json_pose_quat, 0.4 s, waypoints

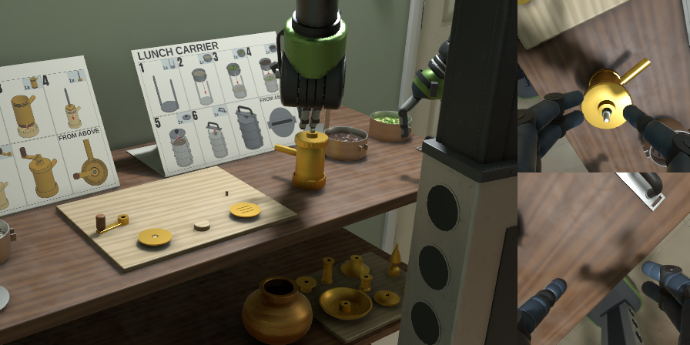R 475 -341 104, -1 0 -100, -56 -83 0, 79, tips 0 -49 146, 12 48 147, -12 48 146. L 528 -41 162, 0 0 -100, 95 -30 0, 41, tips 0 29 145, 12 -29 146, -12 -28 146. Base. Camera -805 759 700, 81 -42 -40, -45 -89 4
{"right": {"position": [0.475, -0.341, 0.104], "rotation": [0.001, 0.956, -0.293, -0.005], "gripper": 0.079, "thumb": [0.000, -0.049, 0.146], "index": [0.012, 0.048, 0.147], "middle": [-0.012, 0.048, 0.146]}, "left": {"position": [0.528, -0.041, 0.162], "rotation": [0.000, -0.807, -0.591, 0.001], "gripper": 0.041, "thumb": [0.000, 0.029, 0.145], "index": [0.012, -0.029, 0.146], "middle": [-0.012, -0.028, 0.146]}, "base": [0.000, 0.000, 0.000]}

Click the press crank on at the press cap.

{"right": {"position": [0.474, -0.340, 0.105], "rotation": [0.002, 0.956, -0.295, -0.004], "gripper": 0.080, "middle": [-0.012, 0.048, 0.147]}, "left": {"position": [0.520, 0.016, 0.161], "rotation": [0.002, -0.772, -0.635, 0.002], "gripper": 0.048, "thumb": [0.000, 0.033, 0.146], "index": [0.012, -0.032, 0.147], "middle": [-0.012, -0.032, 0.147]}}
